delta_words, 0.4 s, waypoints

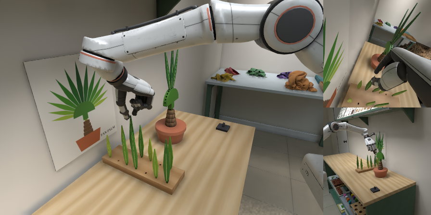R -118 308 646, -13 97 18, 67 -4 74, 4, tips 22 48 176, 22 85 178, 9 62 106, -14 57 94, -30 56 85. Base. Camera 1315, 0 40 91, 100 1 0

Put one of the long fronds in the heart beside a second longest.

R left 1 down 41 near 3 tipaway 0 close 4t500505500i501495500m500499500r500501500l500500500
